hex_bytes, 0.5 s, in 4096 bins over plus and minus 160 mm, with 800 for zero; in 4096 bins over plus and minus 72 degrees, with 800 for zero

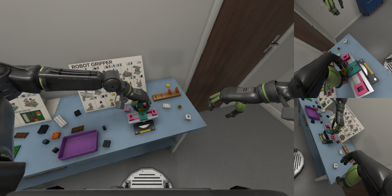R 301 360 243, 0 100 1, -77 0 64, 48, tips 15 16 124, 24 78 125, 7 78 126, -10 40 66, -21 39 59. L -30 451 319, -1 100 1, -97 -1 -24, 28, tips 15 -25 124, 23 -68 125, 6 -68 125, -10 -41 62, -22 -40 55. Base. Head 0 49. Camera 1401, 0 75 66, 100 0 0

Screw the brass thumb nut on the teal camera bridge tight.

8008008008008008008118008008008008008008008008008008008008008008008077F77FF7F87FF3F2B5480080080080080080080D7EA8018017FB8128097FB82B800800800800800
